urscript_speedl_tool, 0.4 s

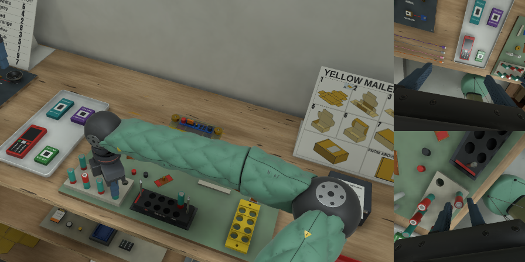R -168 811 621, 0 100 0, 46 0 -89, 32. L -516 577 842, 0 100 0, 94 0 -33, 110. Camera 1689, 5 69 72, 100 -7 0

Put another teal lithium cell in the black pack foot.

speedl(in_tool([0.000, 0.000, 0.000, 0.00, 0.00, 0.00]), a=5) # right
rq_move(254) # right
speedl(in_tool([0.000, 0.000, 0.000, 0.00, 0.00, 0.00]), a=5) # left
rq_move(0) # left
